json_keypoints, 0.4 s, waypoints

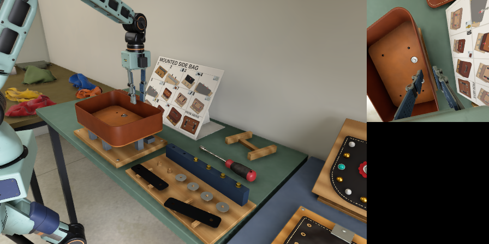R 478 210 155, -2 -1 -100, 93 38 -2, 32. Base. Camera 276 -727 477, 36 84 -41, 92 -39 2
{"arm": {"points": [479.9, 211.2, 275.2, 453.5, 200.5, 155.7, 502.0, 220.2, 154.7]}, "base": [0.0, 0.0, 0.000]}

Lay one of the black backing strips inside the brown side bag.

{"arm": {"points": [477.6, 194.8, 324.7, 445.3, 181.7, 205.3, 505.5, 206.2, 204.0]}, "base": [0.0, -0.2, 0.000]}
